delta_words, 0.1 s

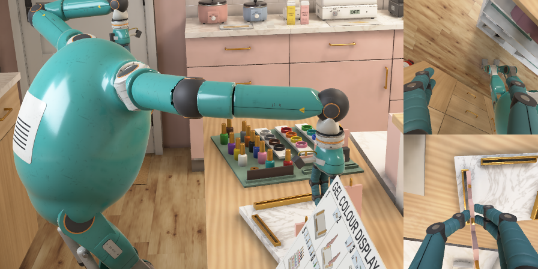R 253 624 1224, 0 100 4, -28 -4 96, 2, tips 0 -7 145, 12 12 146, -12 12 146. L -308 532 2202, 0 100 0, 53 0 -85, 126, tips 0 75 145, 12 -74 147, -12 -74 147. Base. Camera 750, -1 34 94, 100 4 0

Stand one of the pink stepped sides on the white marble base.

R left 1 down 10 near 8 tipaway 0 close 2t500520489i500483493m500484493 L right 0 B500500500
